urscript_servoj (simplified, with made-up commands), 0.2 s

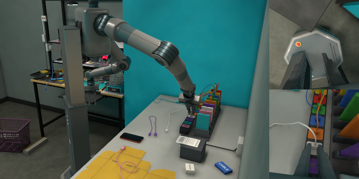R joints 60 69 -106 93 91 -14 -24, 552 -439 900, 43 36 -83, 64 -77 0, 16. L joints 40 -11 143 112 152 81 124, 85 328 736, -4 -23 -97, 99 -16 0, 40. Torso joints 938. Base. Camera -393 -1644 1605, 38 86 -35, 91 -41 0
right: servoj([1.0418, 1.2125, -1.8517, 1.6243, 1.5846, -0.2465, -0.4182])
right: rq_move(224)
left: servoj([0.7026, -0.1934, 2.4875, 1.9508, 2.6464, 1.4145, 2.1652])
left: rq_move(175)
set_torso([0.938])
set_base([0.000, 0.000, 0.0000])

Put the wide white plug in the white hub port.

right: servoj([1.0253, 1.1963, -1.8447, 1.5987, 1.6151, -0.2382, -0.4512])
right: rq_move(255)
